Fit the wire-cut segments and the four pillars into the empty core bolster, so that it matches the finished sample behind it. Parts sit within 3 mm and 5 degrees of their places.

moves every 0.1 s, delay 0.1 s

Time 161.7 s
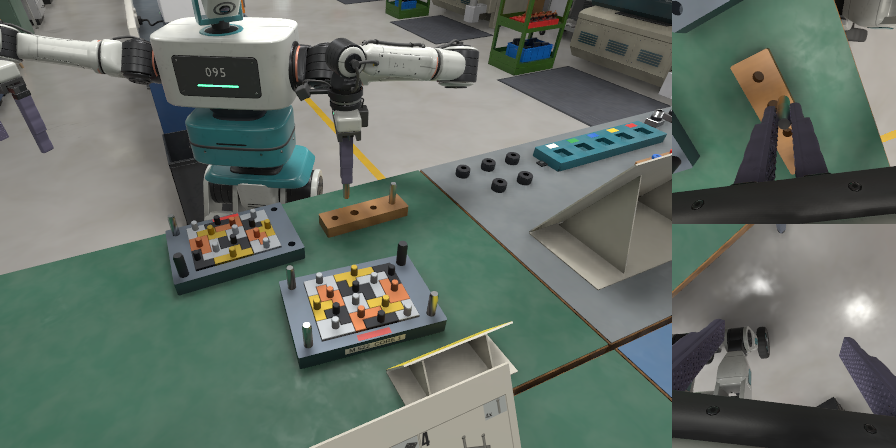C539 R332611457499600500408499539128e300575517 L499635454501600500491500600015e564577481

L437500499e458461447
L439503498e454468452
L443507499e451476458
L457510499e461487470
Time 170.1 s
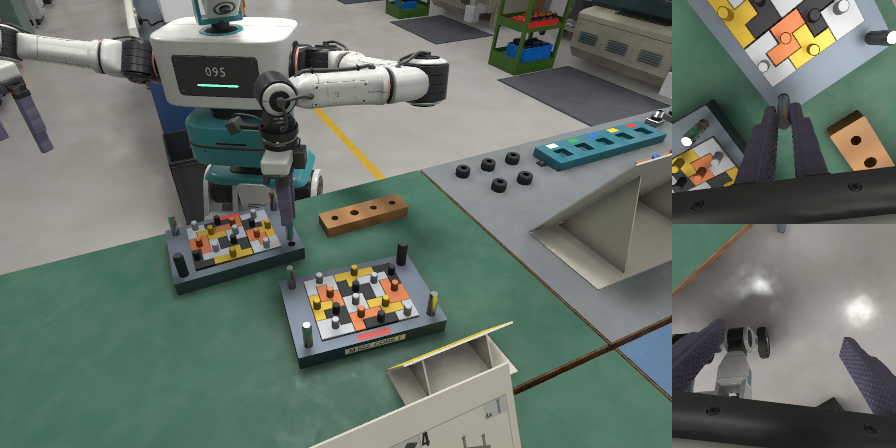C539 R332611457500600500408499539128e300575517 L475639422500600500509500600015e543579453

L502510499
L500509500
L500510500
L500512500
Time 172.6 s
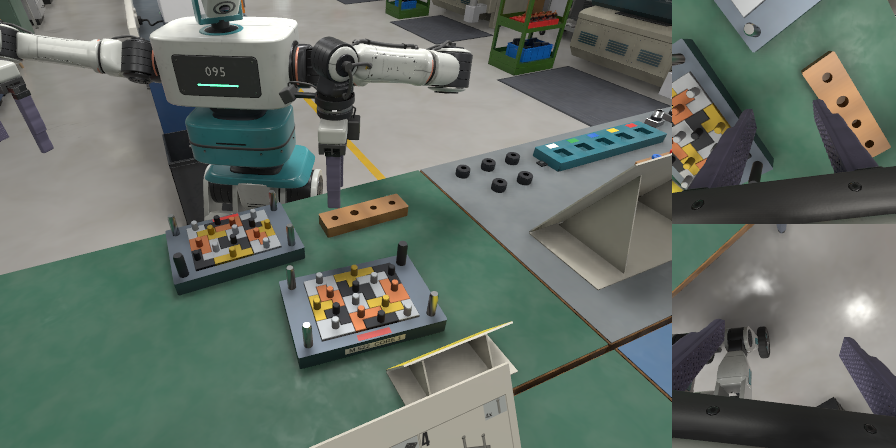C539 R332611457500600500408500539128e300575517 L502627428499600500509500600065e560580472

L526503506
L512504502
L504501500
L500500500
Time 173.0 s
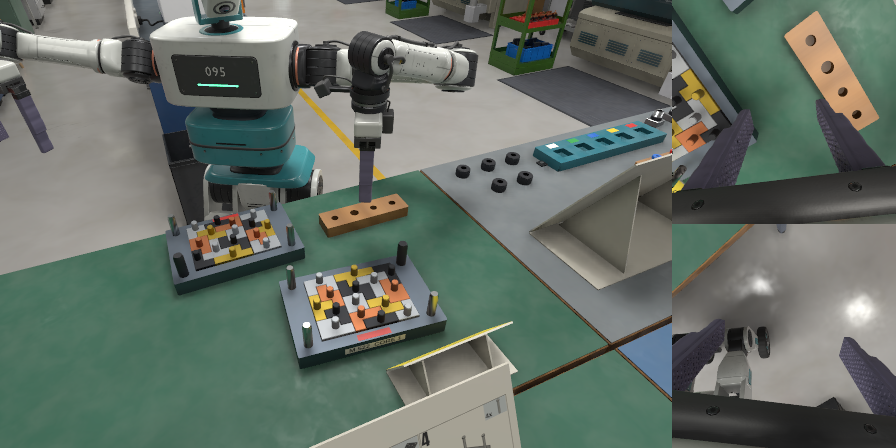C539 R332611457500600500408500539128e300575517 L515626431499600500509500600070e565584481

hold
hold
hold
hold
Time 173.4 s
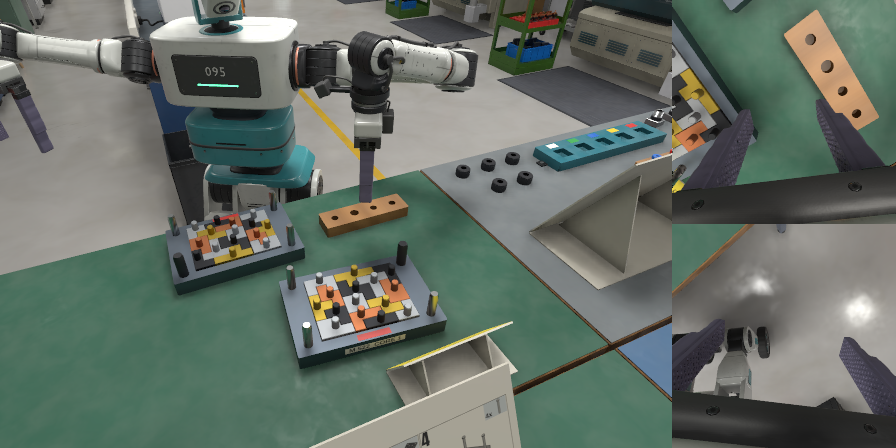C539 R332611457500600500408499539128e300575517 L515626431500600500509500600070e565584481

hold
hold
hold
hold
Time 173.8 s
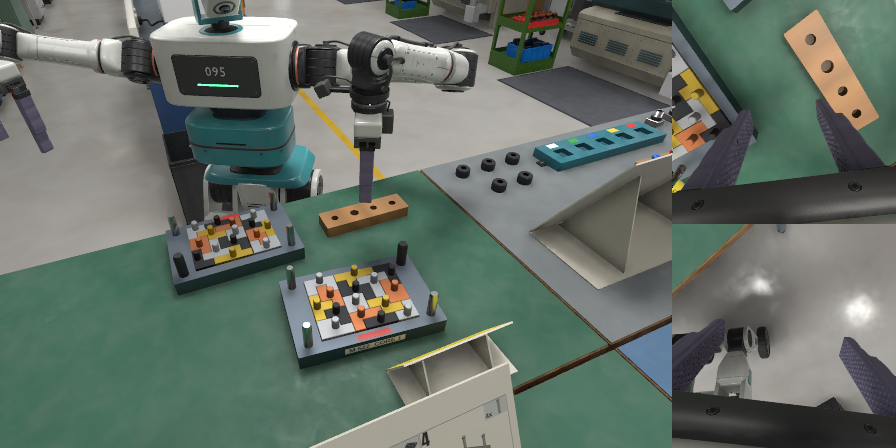C539 R332611457500600500408499539128e300575517 L515626431500600500509500600070e565584481

hold
hold
hold
hold
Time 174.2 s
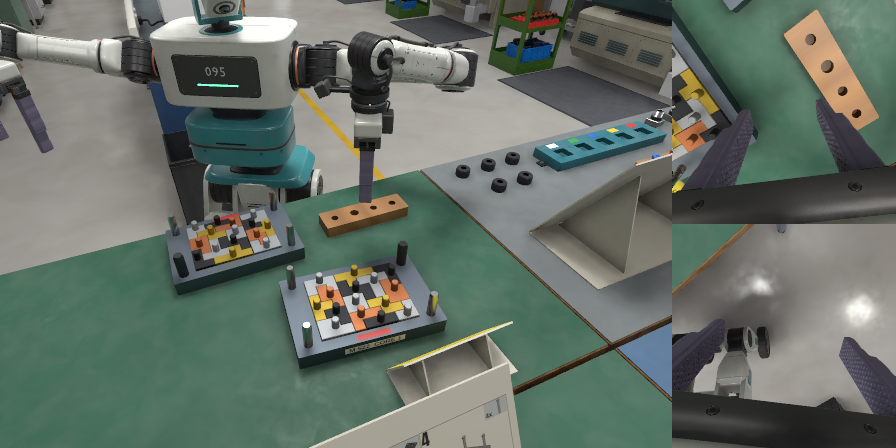C539 R332611457500600500408499539128e300575517 L515626431500600500509500600070e565584481

done
